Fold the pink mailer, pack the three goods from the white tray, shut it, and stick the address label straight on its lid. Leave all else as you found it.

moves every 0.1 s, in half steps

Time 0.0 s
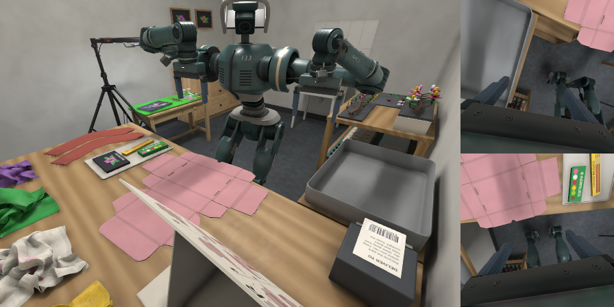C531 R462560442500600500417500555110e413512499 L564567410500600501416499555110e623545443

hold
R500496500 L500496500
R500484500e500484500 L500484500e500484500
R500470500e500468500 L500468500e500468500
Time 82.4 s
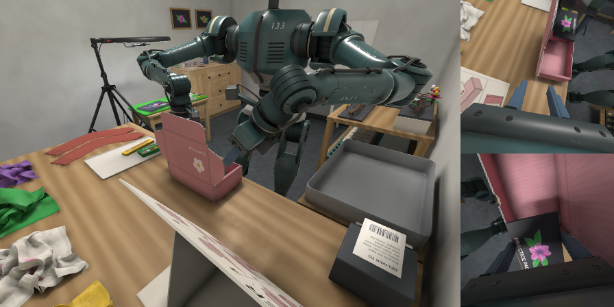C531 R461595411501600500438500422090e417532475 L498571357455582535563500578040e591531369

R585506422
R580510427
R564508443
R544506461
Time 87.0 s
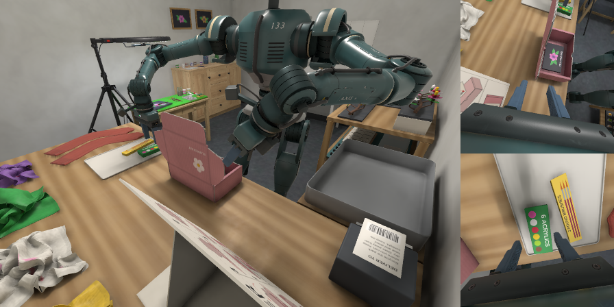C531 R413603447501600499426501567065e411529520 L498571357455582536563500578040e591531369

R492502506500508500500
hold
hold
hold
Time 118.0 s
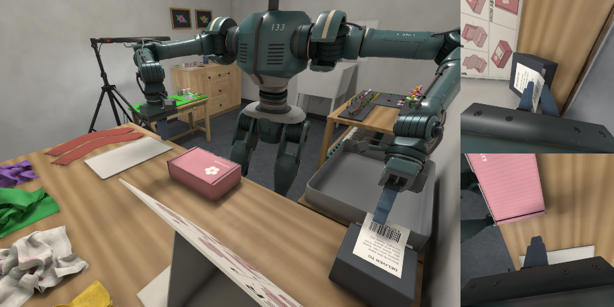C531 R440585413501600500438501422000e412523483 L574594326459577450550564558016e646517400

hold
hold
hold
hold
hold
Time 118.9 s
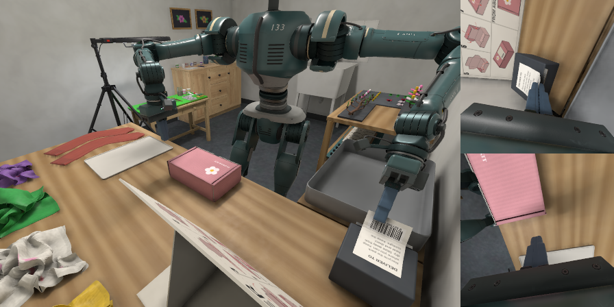C531 R440585413501600500438501422000e412523483 L574592326459577451550564558000e646516400

L503470503
L503466505
L503456505503500499500
L501446509506500495500
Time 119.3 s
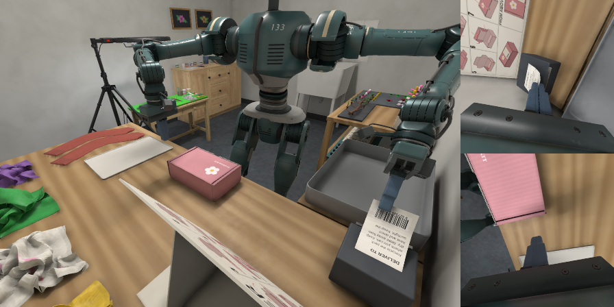C531 R440585413501600500438501422000e412523483 L575586327459577451550564559000e648514404

L485440520506500494500
L466444535506500494500
L438466550
L413492563503500499500
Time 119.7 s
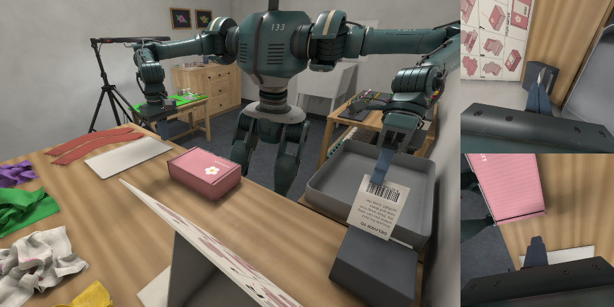C531 R440585413501600500438501422000e412523483 L568573335463581454552559561000e648513404

L401502567
L400504569
L402504570e450522438
L404502570
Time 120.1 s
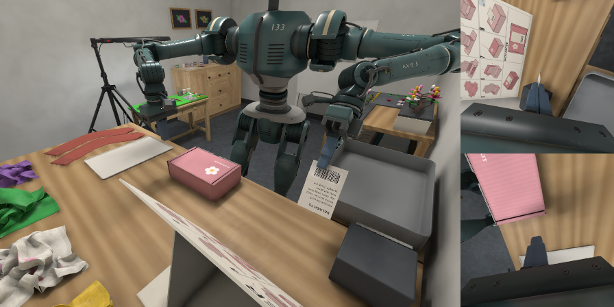C531 R440585413501600500438501422000e412523483 L546574350463581454552559562000e639518392

L403500568
L402504570
L403504568499500502500
L405506568494500505500e387534445
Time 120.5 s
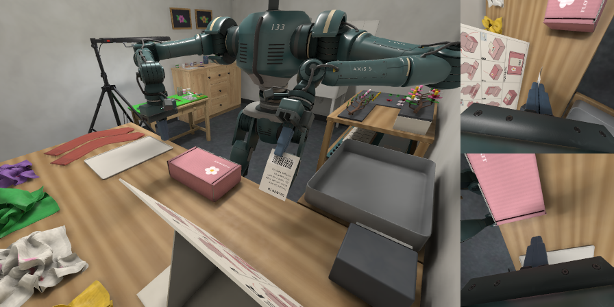C531 R440585413501600500438501422000e412523483 L524574365463580453552560561000e619526377

L406510571489500509500e379538458
L406510573486500512500
L406512573485500514500
L404512570483500514500
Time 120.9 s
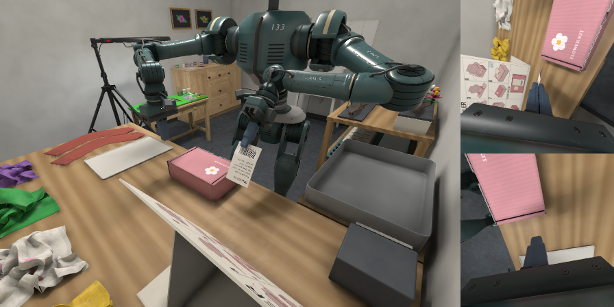C531 R440585413501600500438501422000e412523483 L503576381456571445546570555000e591536370

L404512572483500514500
L404510572483500515500e367542529
L406510573483502515500e374534540
L409510570485502514500e388530549
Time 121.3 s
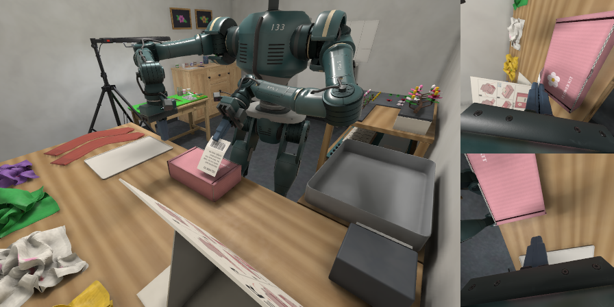C531 R440585413501600500438501422000e412523483 L484578394450560437538580546000e562546376

L428508555488500511500e415522544
L452506537492500506500
L474504521495502503500
L487502508
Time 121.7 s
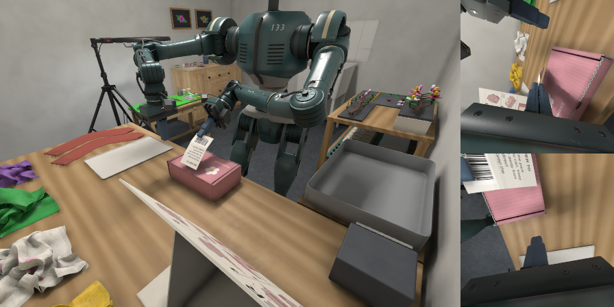C531 R440585413501600500438501422000e412523483 L470579405446550432533586538000e548549384

L495500503
hold
hold
R514504488 L492512506499498502500
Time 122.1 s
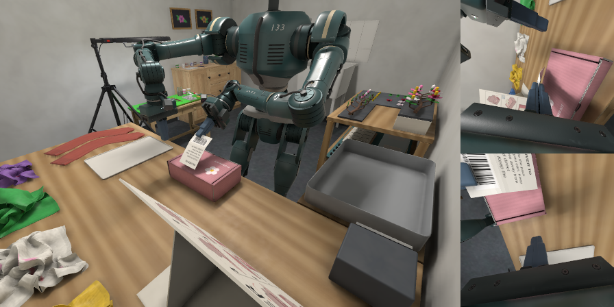C531 R440585413501600500438501422000e412523483 L469579406446550433533586538000e547549384

R530508472 L486524510
R546510454 L491524510
R560512443499502502500 L501520504
R567514440e538506426 L508520509
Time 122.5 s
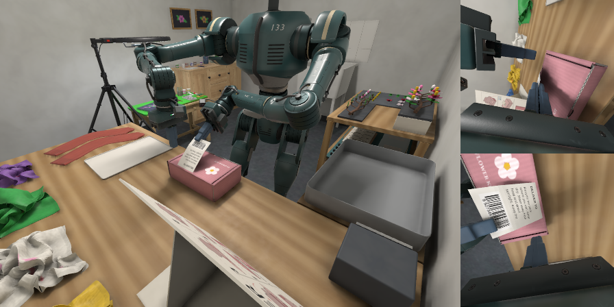C531 R451588403500600500437501422000e417525472 L468585408446549432532587538000e546552387

R565518441 L511524512
R554524448 L512528514
R544536459 L510532514
R524542478 L509534511
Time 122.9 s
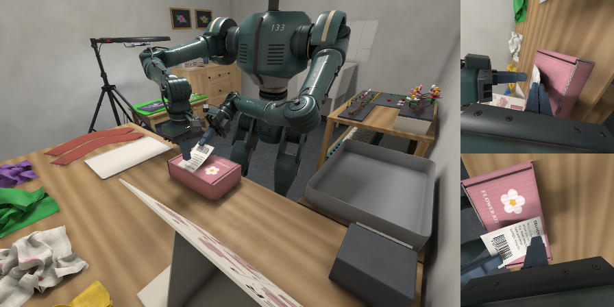C531 R463594392500600500437501422000e426529458 L470591411446549432532587538000e547556388

R509542492 L506534508
R500532500 L503528505e501506504
R500520500 L501524503500500500512
R500510500 L501512503
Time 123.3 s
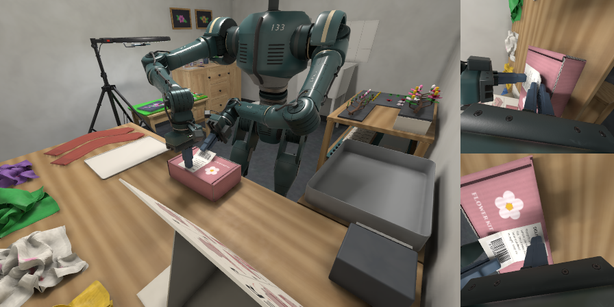C531 R463600392500600500437500422000e428532457 L471597412446549432532587538009e547558390

hold
hold
hold
L500502500
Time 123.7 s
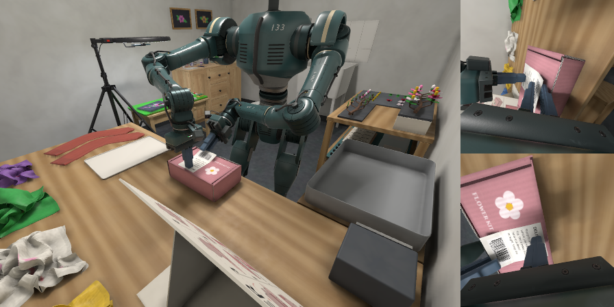C531 R463600392500600500437500422000e428532457 L471597412446549432531587538012e547558390

hold
hold
hold
L508494509
L519488521503502499500
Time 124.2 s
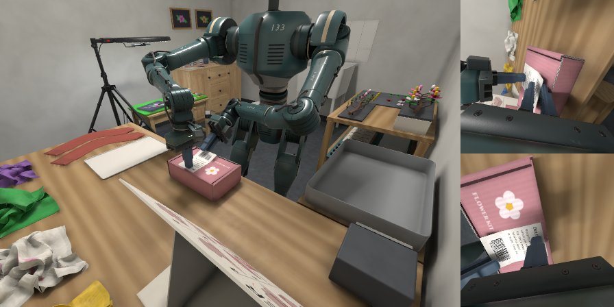C531 R463600392500600500437500422000e428532457 L472597413446549432532587538012e547558390

L540494527503516497500
L557508524506530495488
L545532518509536492500
L518550510509536490500e539478468
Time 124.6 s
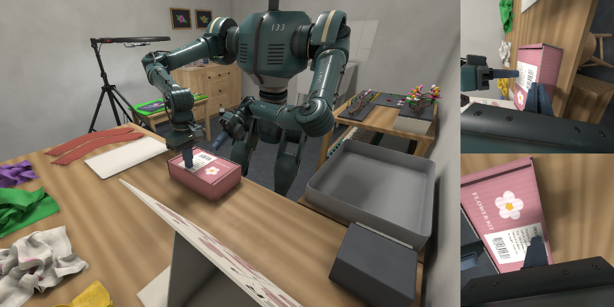C531 R463600392500600500437500422000e428532457 L481599418436554445542584534000e556557384

L497546497504536493500e531468468
L488532484501534498500e529466469
R506504508 L490516486502520501500
R514506517
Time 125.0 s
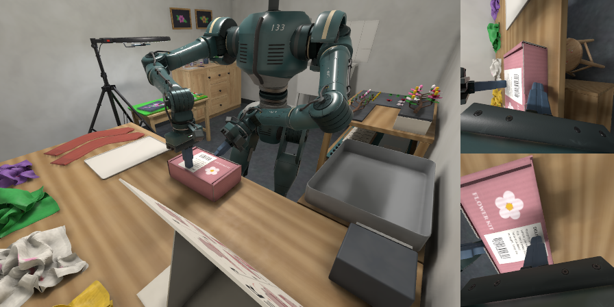C531 R463600393500600500437500422000e428532458 L480606416427557462551582525000e562551379

R522504530
R531504541
R535506542e493498508 L499500497498500499500
R535506542
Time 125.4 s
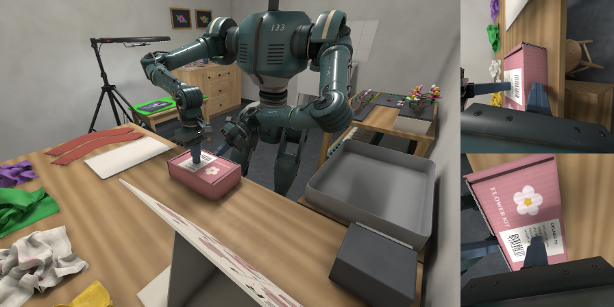C531 R469600400500600499437499422000e426532460 L480606416427557463552582525000e562551379

R534506544
R533504542
R527504534
R518504522
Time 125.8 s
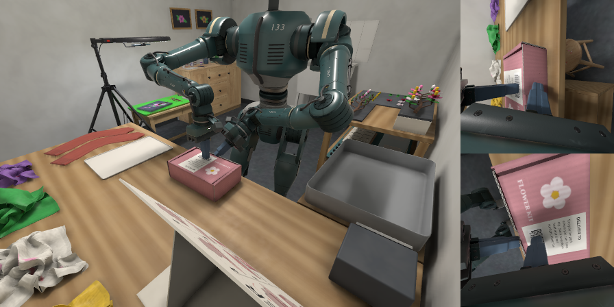C531 R476601408500600499437499422000e425533462 L480606416427557462552582525000e562551379

hold
hold
hold
R501484503503500499520 L508482507504498493520
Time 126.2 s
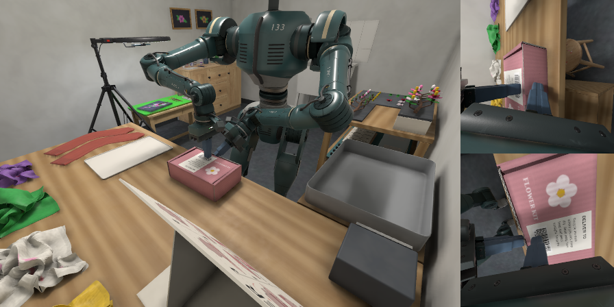C531 R477601409500600500437500422000e425533462 L480606416427557462552582525000e562551379

R499464502503500499540 L518462510509496484540
R483444501500500500540 L527442496515492473500
R466438508500500500540 L533430475519486466540
R445444514500500500540 L538430453520482469540
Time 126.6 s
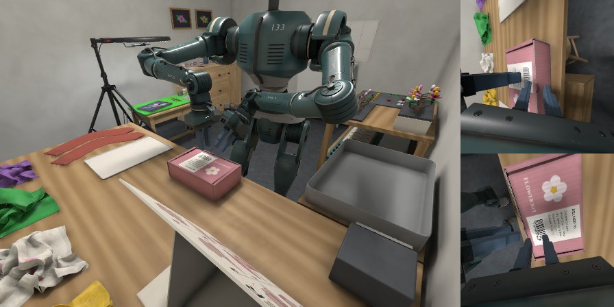C531 R473590411500600501437501422026e422528465 L485595415442573465563568537029e562541374

R431452520500500500540 L541440435519480473540
R426456523500500500535 L544450422518480476532
R424458522e472468556 L544458415517482480500e568440477
R424460522 L544460413517482480500
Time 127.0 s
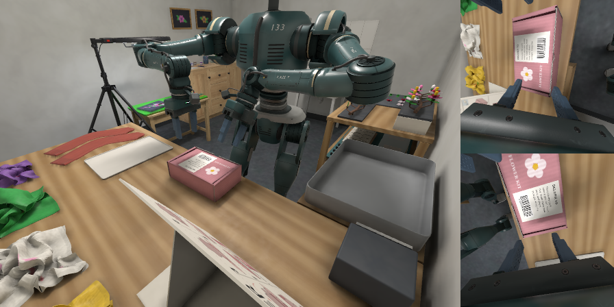C531 R457580415501600500437500422062e414522477 L495583398461587469567550555065e575528368

R426460521 L541462417515482480500
R440468519 L534468433511486485500
R458478514 L525478453509490490500
R477488505 L514490475506494494500
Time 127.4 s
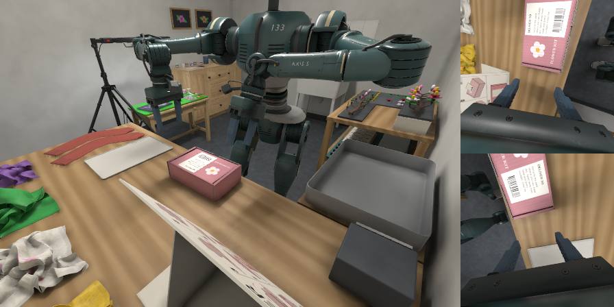C531 R445574419501600500437500422070e411518487 L502576384474593474566537566070e586521367

L503498490
R500500500
hold
hold
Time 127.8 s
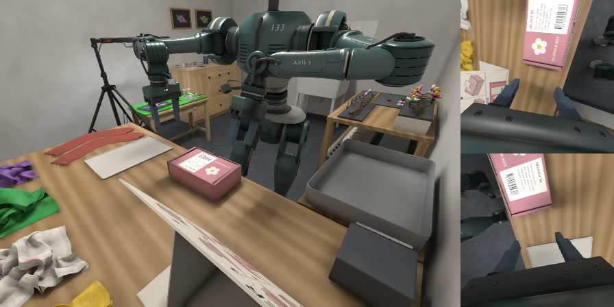C531 R443573419500600500437500422070e411518487 L503576382476594475565534567070e586520367

hold
hold
hold
hold
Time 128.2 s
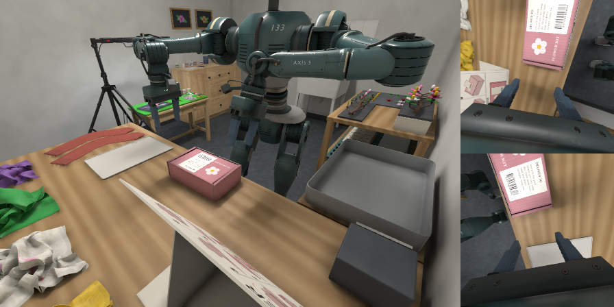C531 R443573419500600500437500422070e411518487 L503576382476594475565534567070e586520367

hold
hold
hold
hold
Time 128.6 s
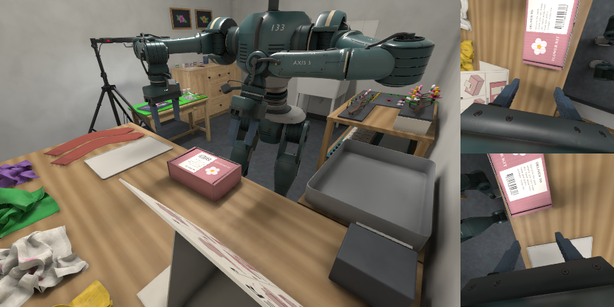C531 R443573419500600500437500422070e411518487 L503576382476594475565534567070e586520367

done
